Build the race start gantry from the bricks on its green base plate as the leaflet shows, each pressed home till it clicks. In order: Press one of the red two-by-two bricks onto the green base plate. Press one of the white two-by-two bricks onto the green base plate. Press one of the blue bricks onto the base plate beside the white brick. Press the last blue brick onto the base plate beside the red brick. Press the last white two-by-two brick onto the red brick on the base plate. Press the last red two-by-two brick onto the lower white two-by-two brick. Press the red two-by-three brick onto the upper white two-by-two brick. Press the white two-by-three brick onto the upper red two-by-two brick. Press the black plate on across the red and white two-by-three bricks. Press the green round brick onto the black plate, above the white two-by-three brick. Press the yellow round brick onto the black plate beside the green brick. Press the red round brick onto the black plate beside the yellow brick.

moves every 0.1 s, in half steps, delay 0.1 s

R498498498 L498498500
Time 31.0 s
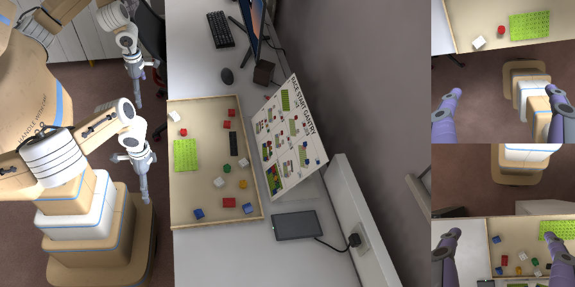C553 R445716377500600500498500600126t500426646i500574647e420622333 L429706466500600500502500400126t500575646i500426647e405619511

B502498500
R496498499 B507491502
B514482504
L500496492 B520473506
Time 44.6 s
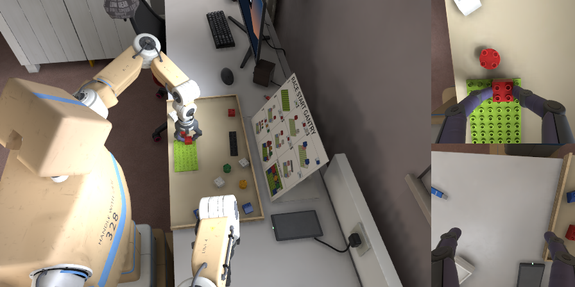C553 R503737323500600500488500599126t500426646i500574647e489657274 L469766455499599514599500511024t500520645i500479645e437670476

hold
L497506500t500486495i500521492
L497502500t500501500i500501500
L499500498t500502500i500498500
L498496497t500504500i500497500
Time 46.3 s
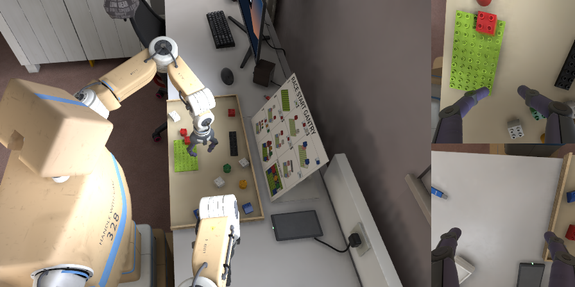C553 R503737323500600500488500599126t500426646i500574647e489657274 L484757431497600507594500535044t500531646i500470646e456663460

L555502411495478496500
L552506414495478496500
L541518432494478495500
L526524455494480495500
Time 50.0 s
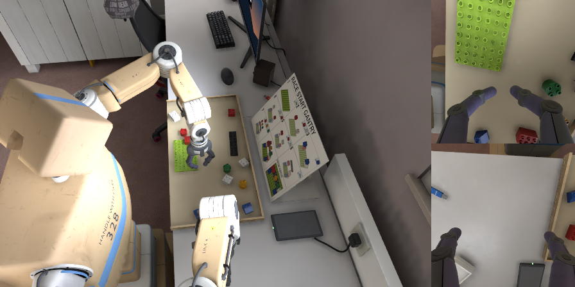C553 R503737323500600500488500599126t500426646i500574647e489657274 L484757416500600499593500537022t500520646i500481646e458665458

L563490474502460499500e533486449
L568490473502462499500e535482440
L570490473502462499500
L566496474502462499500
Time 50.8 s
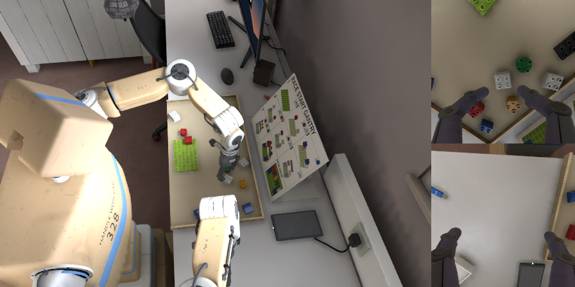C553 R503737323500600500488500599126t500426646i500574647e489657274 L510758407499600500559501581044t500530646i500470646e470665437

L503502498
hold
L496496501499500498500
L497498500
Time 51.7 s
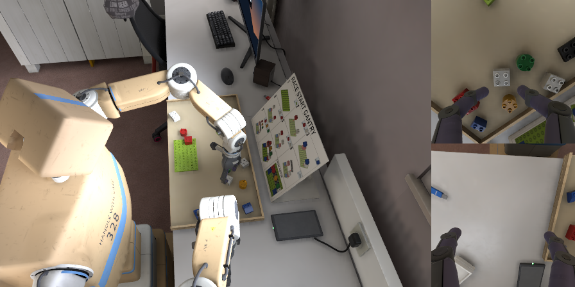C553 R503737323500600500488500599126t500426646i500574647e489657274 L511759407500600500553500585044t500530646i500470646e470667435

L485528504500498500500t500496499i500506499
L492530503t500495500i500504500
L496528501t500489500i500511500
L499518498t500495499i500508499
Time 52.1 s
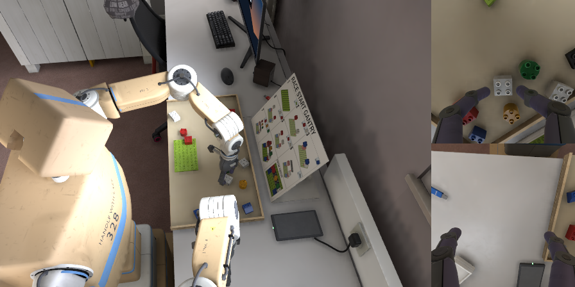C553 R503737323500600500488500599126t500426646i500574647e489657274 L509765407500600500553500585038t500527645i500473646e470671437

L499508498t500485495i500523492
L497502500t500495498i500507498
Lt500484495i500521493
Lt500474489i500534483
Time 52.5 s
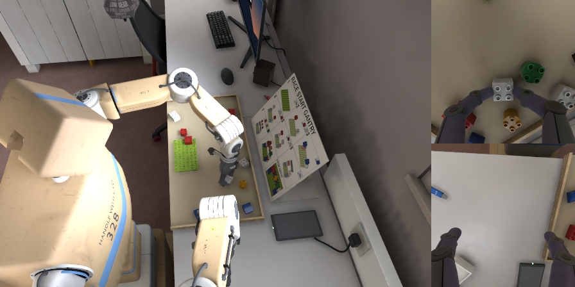C553 R503737323500600500488500599126t500426646i500574647e489657274 L509768407500600500553500585027t500522645i500479645e470673436

L497492500t500472487i500538480
L497480500
L496458498500492500500
L488442501500484500500
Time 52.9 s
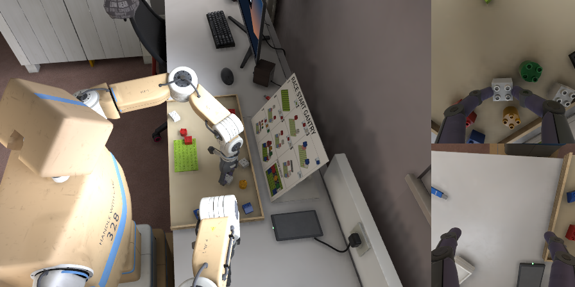C553 R503737323500600500488500599126t500426646i500574647e489657274 L509765408500600500552500585025t500520645i500479645e470672437

L458448518502474499500t500474488e481458538
L420466534501464502500e467464569
L396488543500460503500e457488582
L393500545498460501500e452492575
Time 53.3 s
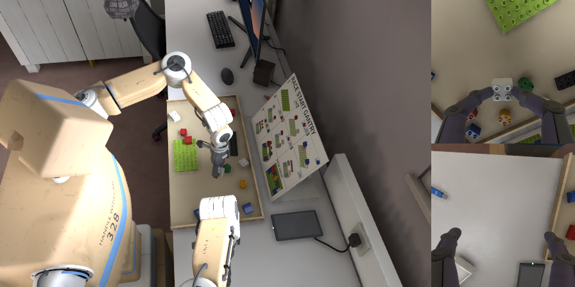C553 R503737323500600500488500599126t500426646i500574647e489657274 L498756412501600500533500594025t500520645i500479645e466664445

L392508546501458502500e450494572
L398510541501458502500e451506561
L417520534500458503500e460518546
L446524522500464503500
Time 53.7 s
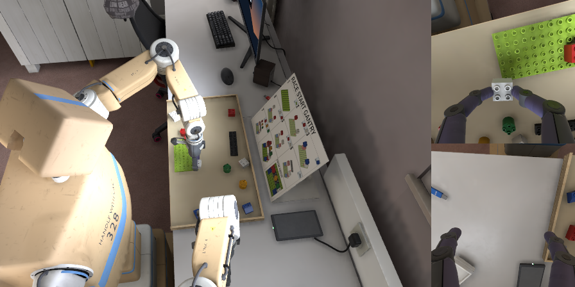C553 R503737323500600500488500599126t500426646i500574647e489657274 L477759421501600500504500600025t500520645i500479645e455664461

L470522511500476503500
L487514503
hold
hold
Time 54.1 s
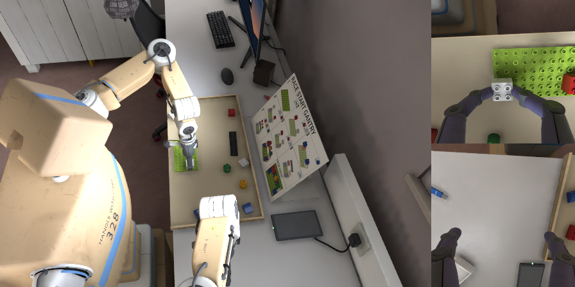C553 R503737323500600500488500599126t500426646i500574647e489657274 L472763424500600500489500599025t500520645i500479645e451667465

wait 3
L499498496
hold
hold
L499496498
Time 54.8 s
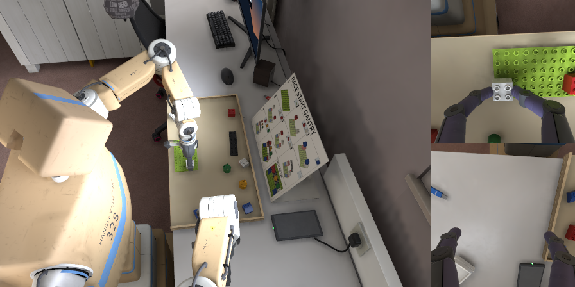C553 R503737323500600500488500599126t500426646i500574647e489657274 L472763424499600500490500599025t500520645i500479645e452668465

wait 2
L497500500
L497506500
L496510498
L496510498
L497512500
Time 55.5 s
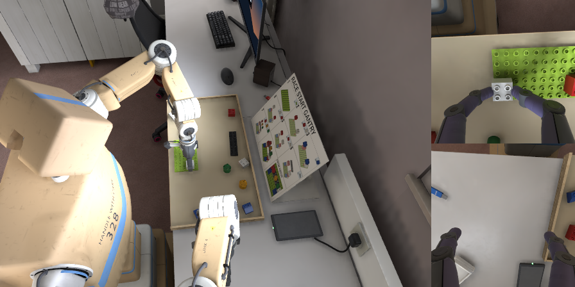C553 R503737323500600500488500599126t500426646i500574647e489657274 L472765424499600500490500599025t500520645i500479645e452669465

L498518501
L498516501
hold
hold
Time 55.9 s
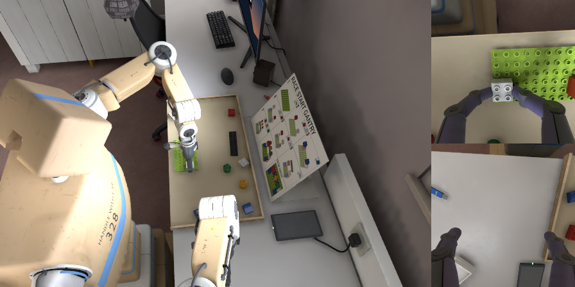C553 R503737323500600500488500599126t500426646i500574647e489657274 L472766424500600500490500599024t500520645i500479645e452670465

L498506501t500486495i500521493
L497502500t500499500i500501500
L499500498t500502500i500498500
L499496498t500504500i500497500
L499492498t500507500i500495500
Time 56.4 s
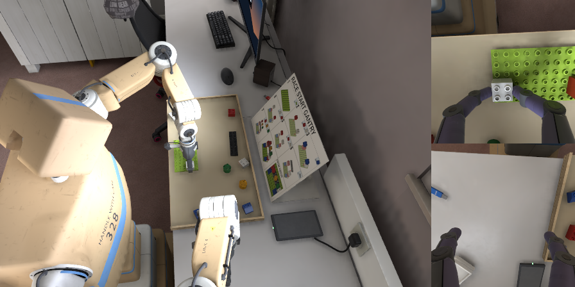C553 R503737323500600500488500599126t500426646i500574647e489657274 L472766424500600500490500599028t500522645i500477645e452670465

L496484498502502499500t500508501i500493501
L496468498500506497500i500495501
L502454496499514496500
L521454478501524494500
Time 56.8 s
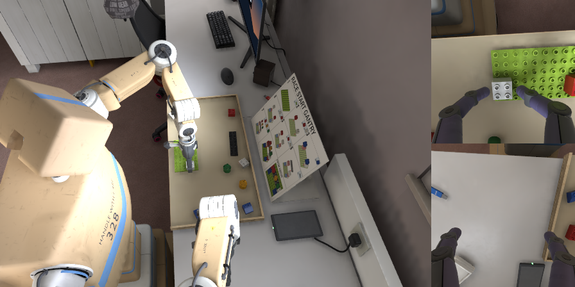C553 R503737323500600500488500599126t500426646i500574647e489657274 L472763424500600500491500600042t500530646i500471646e451668466

L540464461501532492500
L556478449500538490500
L559490446499538488500e537490456
L560498443497538490500
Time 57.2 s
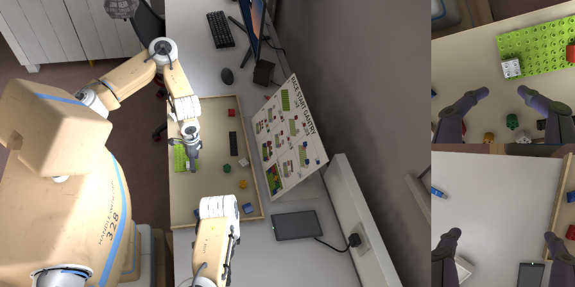C553 R503737323500600500488500599126t500426646i500574647e489657274 L480756417506600499513500599044t500530646i500470646e455663461

L563498444497538490500
L563500444497538490500
L561498445496538488500
L561500445494538489500
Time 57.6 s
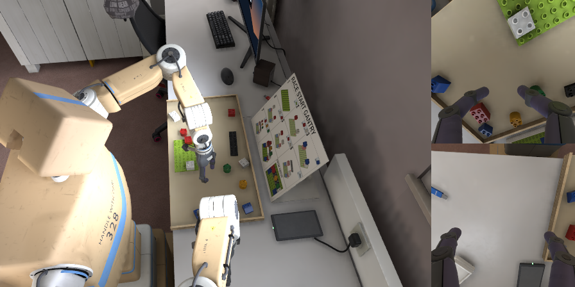C553 R503737323500600500488500599126t500426646i500574647e489657274 L493757406512599495539500592044t500530646i500470646e462663451

L561500445494538489500
L561498445493538491500
L561498445493538491500
L561498445493538491500
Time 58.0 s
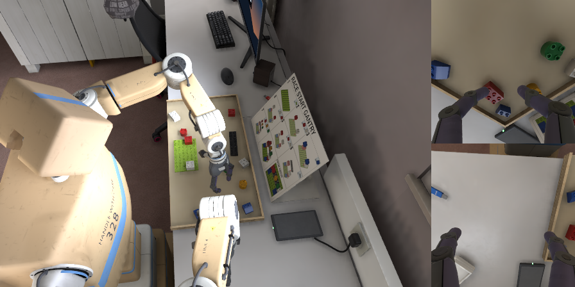C553 R503737323500600500488500599126t500426646i500574647e489657274 L506757394515598487563500577044t500530646i500470646e467665443

L562500446493538491500
L564502445491540492500
L561508448489538493500
L545516460489536493500
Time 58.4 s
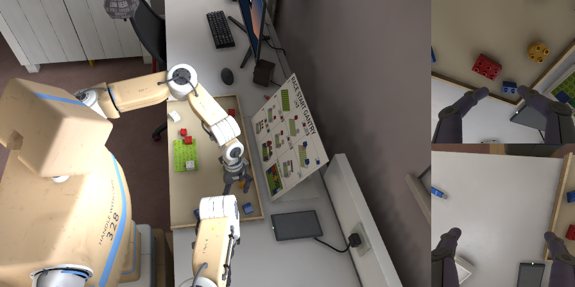C553 R503737323500600500488500599126t500426646i500574647e489657274 L520758383515596477582500557044t500530646i500470646e471667432

L527522479491532492500
L513516490494522495500
hold
hold
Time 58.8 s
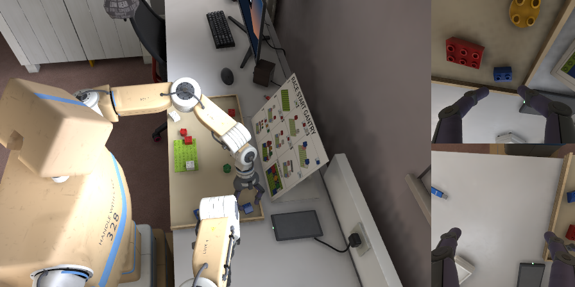C553 R503737323500600500488500599126t500426646i500574647e489657274 L527762377513594468593500537044t500530646i500470646e473672425

hold
hold
hold
L494498502
hold
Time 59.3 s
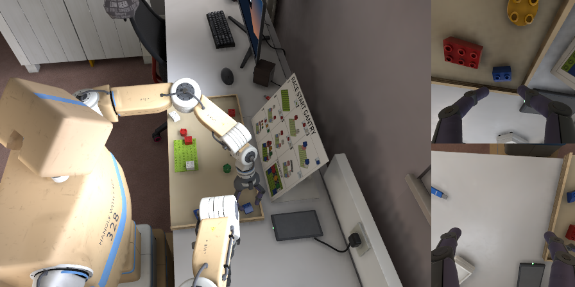C553 R503737323500600500488500599126t500426646i500574647e489657274 L527762376513594468593500537044t500530646i500470646e473672425

hold
hold
L494502505508496504500
L493508508514494505500
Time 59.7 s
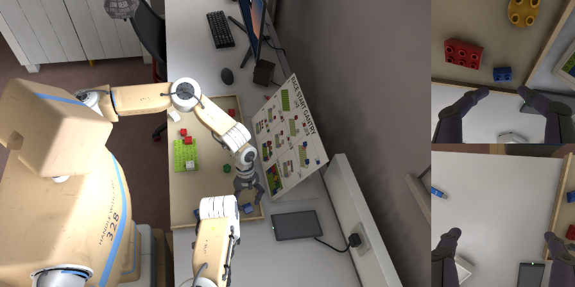C553 R503737323500600500488500599126t500426646i500574647e489657274 L527762377513594468593500537044t500530646i500470646e473672425

L495514506511494504500t500496499i500506499
L495520504t500496500i500504500
L497520500t500489500i500511500
L497516500t500492498i500512497
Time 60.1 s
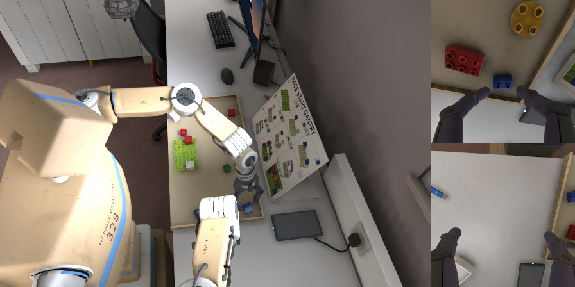C553 R503737323500600500488500599126t500426646i500574647e489657274 L526765378511596475591501540038t500528645i500473646e474674421

Lt500497500i500503500
Lt500495499i500507499
Lt500484495i500521493
Lt500474489i500536483
L497492500t500472487i500539479
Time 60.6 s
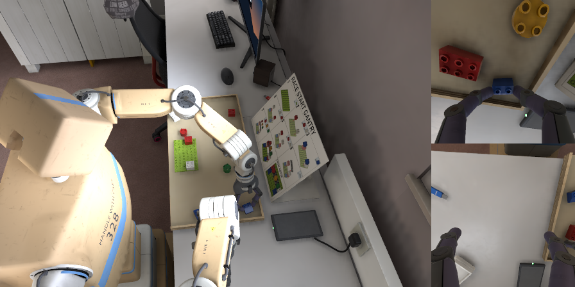C553 R503737323500600500488500599126t500426646i500574647e489657274 L526768378511596475591500540027t500522646i500479646e474675420

L496482501500502500500t500472487
L492464503500512500500i500539479
L483450511500526500500
L459456529500544500500e494452535
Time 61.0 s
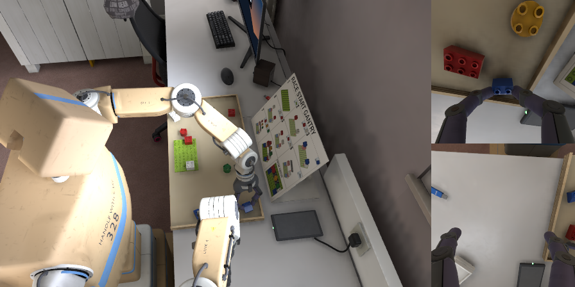C553 R503737323500600500488500599126t500426646i500574647e489657274 L526766378510596475592500539025t500521645i500479646e474673421

L431470548500558500500
L417482560500566500500
L415488561500568500500
L416492558500568503500e481486550
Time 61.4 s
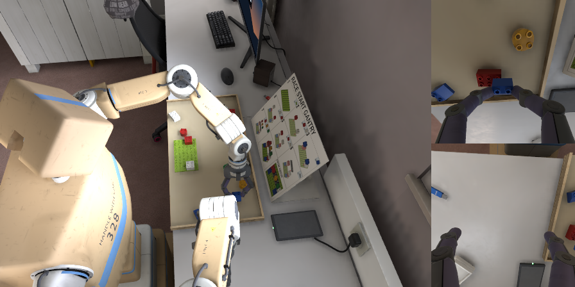C553 R503737323500600500488500599126t500426646i500574647e489657274 L514758387501596473600499500025t500520645i500479646e471663433

L414492559500570503500e479496552
L417494557500568503500e480498546
L416494558501570502500e479494542
L416492558501568502500e478492537
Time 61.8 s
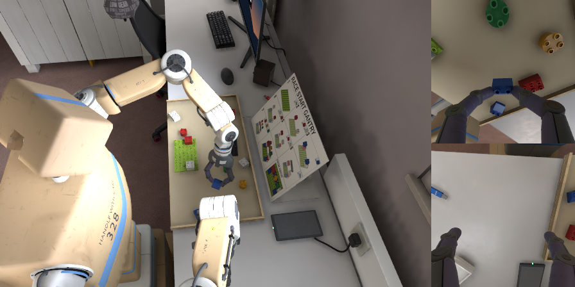C553 R503737323500600500488500599126t500426646i500574647e489657274 L499757397489596475591499458025t500520645i500479646e466660444

L417492557501568502500e479492534
L415492556501568502500e477498533
L415494556501570502500e476496534
L415500556501570502500e476504534
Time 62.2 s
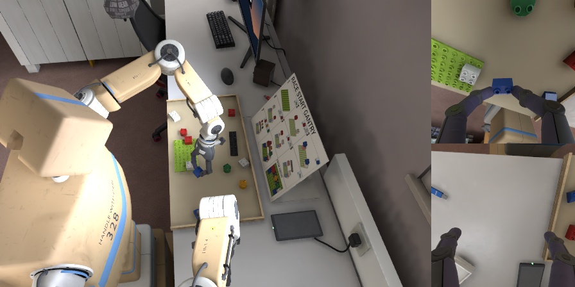C553 R503737323500600500488500599126t500426646i500574647e489657274 L482756410479596483560500420025t500520645i500479646e460658453

L424510552501564502500e481510528
L449526532501546502500e495522514
L474538515501526502500e509526498
L491532505501510502500
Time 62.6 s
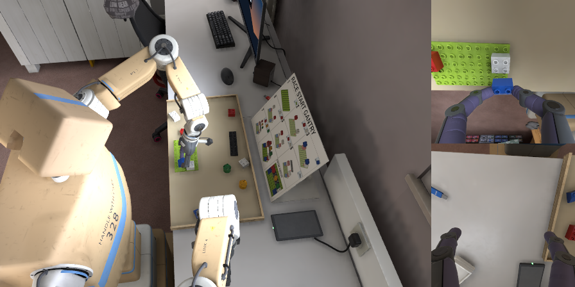C553 R503737323500600500488500599126t500426646i500574647e489657274 L465758422473596496515500401025t500520645i500479646e455660460

L497518500
L498506497
L498500497499500498500
hold
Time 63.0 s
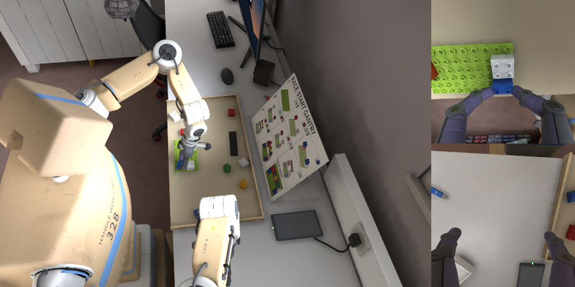C553 R503737323500600500488500599126t500426646i500574647e489657274 L464763423472596497510500401025t500520645i500479646e457663459

hold
hold
hold
L500496497
hold
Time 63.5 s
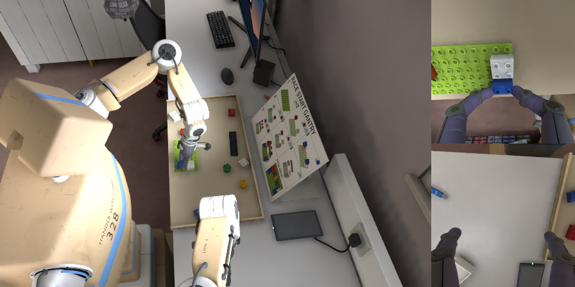C553 R503737323500600500488500599126t500426646i500574647e489657274 L464763423473596497510500401025t500520645i500479646e456663459

L500496497
hold
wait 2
L503498498
L507500499
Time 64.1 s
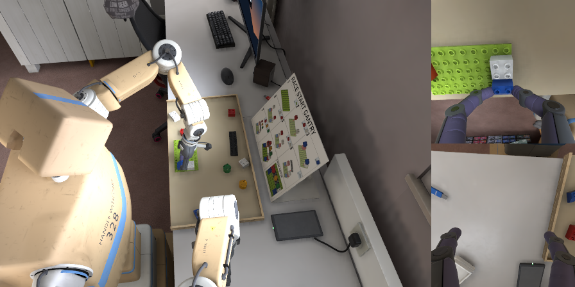C553 R503737323500600500488500599126t500426646i500574647e489657274 L464763422473596497510500401025t500520645i500479646e457663459

L507502499
L502502499
L498504497
L496508498e501520502
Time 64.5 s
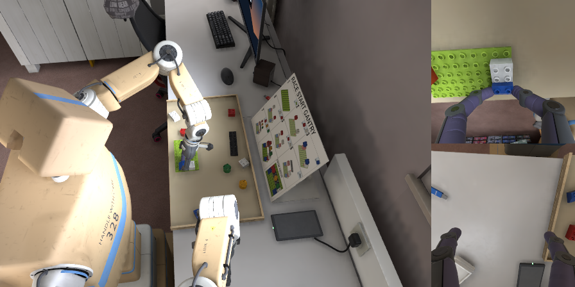C553 R503737323500600500488500599126t500426646i500574647e489657274 L465764423473596497510500401025t500520645i500479646e457664458

L497514500
L498518501
L497514502
hold
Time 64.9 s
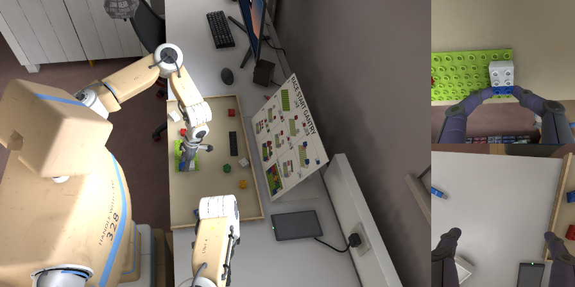C553 R503737323500600500488500599126t500426646i500574647e489657274 L465766422473596497510499401024t500520645i500479645e457667459

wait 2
L498506501t500486495i500521492
L498502501t500499500i500501500
L498498501t500502500i500498500
L497496500t500504500i500496500
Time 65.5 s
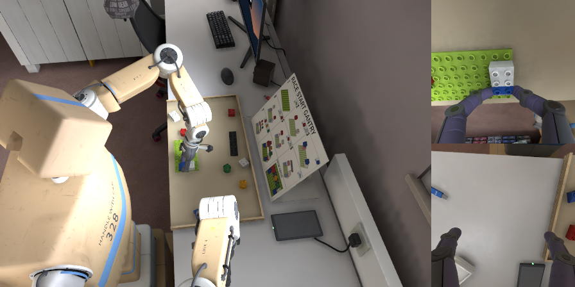C553 R503737323500600500488500599126t500426646i500574647e489657274 L465766423473596497510500401026t500521645i500479646e457667459

L499492498t500507500i500493500
L498484497t500503500i500497500
L498462494500496497500t500502500
L501444484502490493500i500500501
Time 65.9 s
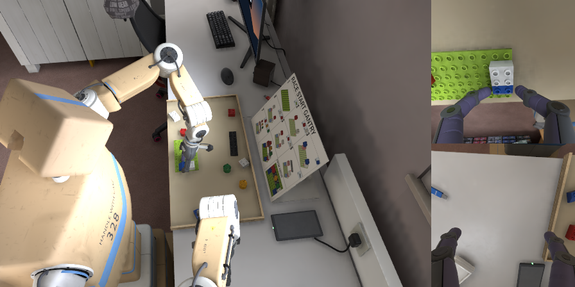C553 R503737323500600500488500599126t500426646i500574647e489657274 L465765423473596497510500401038t500527645i500473646e457666459

L513452449503486490500
L525472415503484488500t500501501
L532488391503484488500
L532496389503482488500
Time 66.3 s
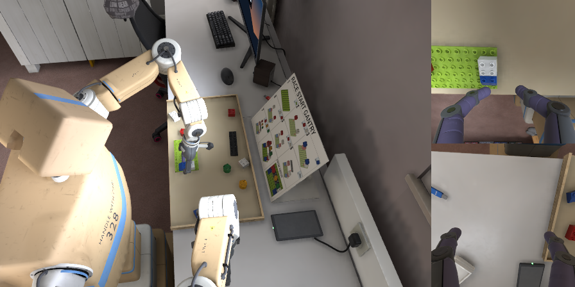C553 R503737323500600500488500599126t500426646i500574647e489657274 L467757416478598496517500402038t500527645i500473647e459661456

L532500389503482488500
L532502389503482485500
L532504389503482485500
L530506395505482486500
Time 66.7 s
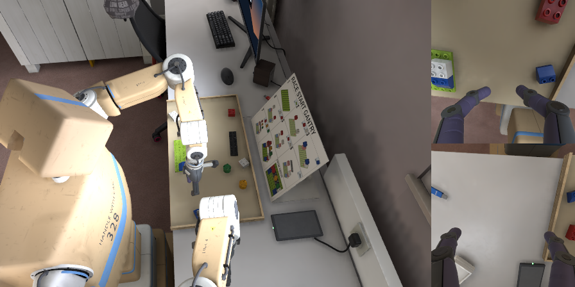C553 R503737323500600500488500599126t500426646i500574647e489657274 L476757390489599497531500405039t500528646i500473647e469663437

L523516419505484486500
L514524446505486486500
L506518475503490490500
L499506493
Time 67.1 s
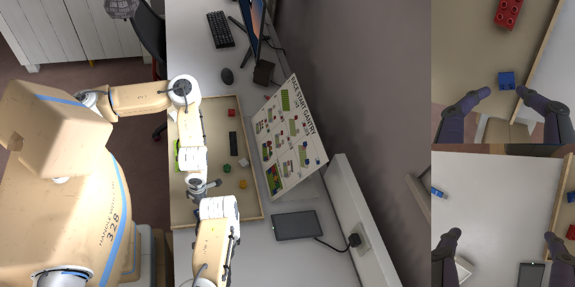C553 R503737323500600500488500599126t500426646i500574647e489657274 L481761373498600500542501409039t500528646i500473647e474666419

hold
hold
hold
hold
